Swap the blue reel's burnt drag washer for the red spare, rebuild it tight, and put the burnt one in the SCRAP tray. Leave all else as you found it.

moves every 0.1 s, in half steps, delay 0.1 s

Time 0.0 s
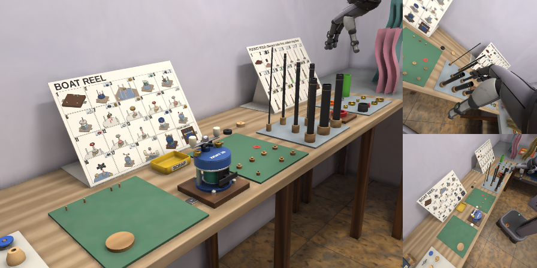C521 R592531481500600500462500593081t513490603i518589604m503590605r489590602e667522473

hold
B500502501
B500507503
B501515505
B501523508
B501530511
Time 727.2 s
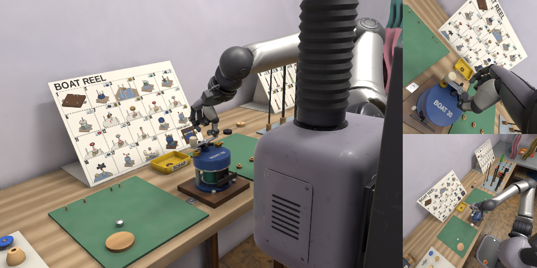C521 R499572445500600500433500575015t514520590i514558592m505536562r492533555e589522445

R499466498
hold
hold
hold
hold
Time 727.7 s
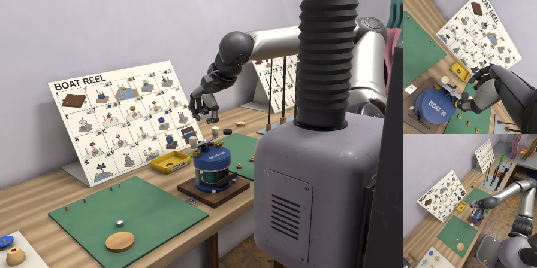C521 R499566445500600500433500575015t514520590i514558592m505536563r492533555e589522444

Rt500499501i500501501
Rt501495507i499507508
Rt500484513i498519513
Rt501474512i499525511
Rt499476506i500520504
Rt498483501i501512499
hold
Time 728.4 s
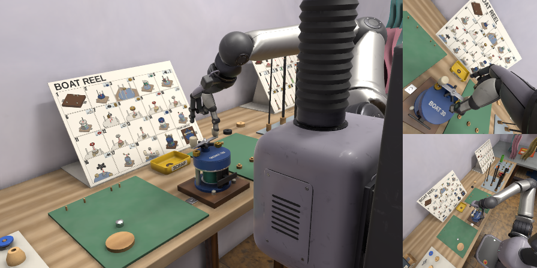C521 R499566445500600500433500575054t514494604i512586605m505536563r492533555e589522444

hold
hold
R478492482500490500500t500505501i500498501
R458486465500480500500t500516501i500489501
R434488444500472500500t500517501i500489501
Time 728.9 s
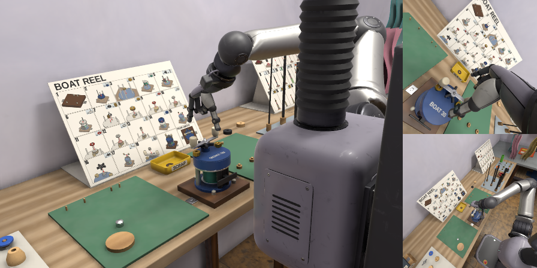C521 R498565443500600500431500573057t513492603i513587604m505536563r492533555e589521444

R418498431500470500500t500514500i500488500
R409510423500470500500t500514500i500488500e408460495
R406520420500470500500t500515500i500487500e402468496
R407530422499468503500t500508500i500487500e399478495
R409538423499468503500t500504500i500489500e397486491
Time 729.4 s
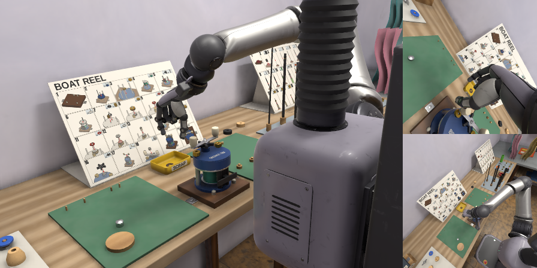C521 R480567428501600500417500556023t513516604i513567605m505536563r492533555e572512443

R412544423499468503500t500501500i500495500e396494490
R416552426500470500500t500502500i500496500e395504488
R419562429500470500500t500503500
R425572435500468500500t500501500
R436580445499468503500t500505499i500494499m500500499r500500499
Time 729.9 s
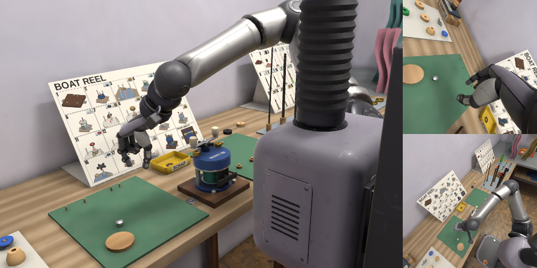C521 R461578412501600500406501535015t513519604i513558605m506536563r492533555e549511440

R450582458499468503500t500501500i500498500m500501500r500500501
R465576471499470503500t500505499i500495499m500500499r500501500e448542508
R478568482500472500500t500499501i500503501m500500501r500500501e462544514
R488558490500480500500i500503500
R495546494
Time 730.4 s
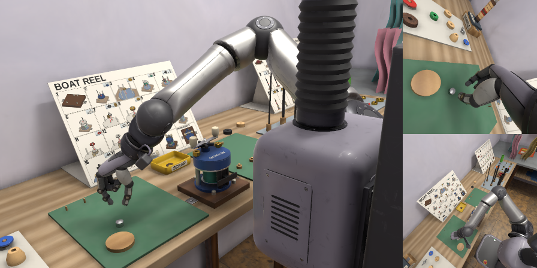C521 R452594405501600500401500513011t513522604i513555605m506536562r492534555e534519440

R498528496
hold
hold
hold
R502502499
R504506498
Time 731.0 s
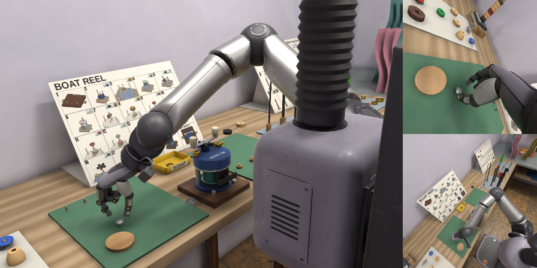C521 R452599404500600500400500510014t513520605i513558605m506536563r492533556e531522440

R504510498
R502514499
R501516497
R501518497
R501518497
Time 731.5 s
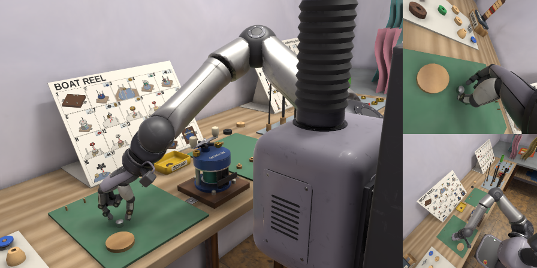C521 R452602404500600500400500510014t513520605i513558605m506536563r492533556e530523441

R500516500
R500510500
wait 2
R501500497
hold
Rt500506499i500497500
